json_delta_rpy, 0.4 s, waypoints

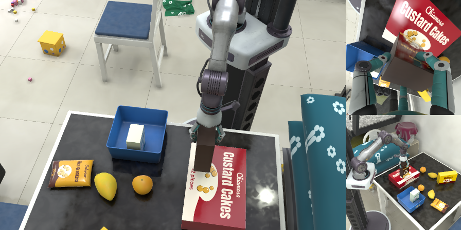R 387 283 257, 0 0 -100, 70 72 0, 56, tips 0 -33 122, 30 17 123, -31 18 123. Camera 871 719 1141, -39 -49 -78, -79 61 2

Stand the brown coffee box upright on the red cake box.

{"arm": {"position": {"x": -5.8, "y": 69.6, "z": -22.3}, "rotation": {"roll": 0.3, "pitch": -0.4, "yaw": 0.0}, "grip": 0.35, "thumb": {"thumb_x": 0.0, "thumb_y": 15.1, "thumb_z": -4.1}, "index": {"index_x": -28.0, "index_y": -14.0, "index_z": -11.0}, "middle": {"middle_x": 28.0, "middle_y": -14.0, "middle_z": -11.0}}}
